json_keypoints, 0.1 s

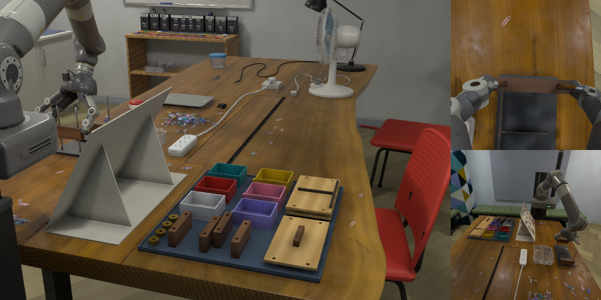R 577 179 98, -50 2 -86, 2 100 1, 94, tips 0 -52 177, 30 126 155, 0 65 178, -30 126 156. Base. Camera -765 -788 609, 89 30 -35, 32 -95 0
{"arm": {"points": [637.4, 177.2, 201.7, 576.0, 122.1, 97.5, 578.0, 236.3, 98.6], "thumb": [0.0, -52.4, 177.1], "index": [30.3, 126.2, 155.4], "middle": [0.0, 65.1, 178.2], "ring": [-30.3, 125.9, 155.8]}, "base": [0.0, 0.0, 0.000]}

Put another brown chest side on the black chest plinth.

{"arm": {"points": [636.9, 177.1, 173.5, 576.3, 129.4, 68.9, 578.0, 229.2, 70.0], "thumb": [0.0, -37.5, 175.7], "index": [30.3, 125.8, 155.8], "middle": [0.0, 45.7, 178.6], "ring": [-30.3, 126.0, 155.7]}}
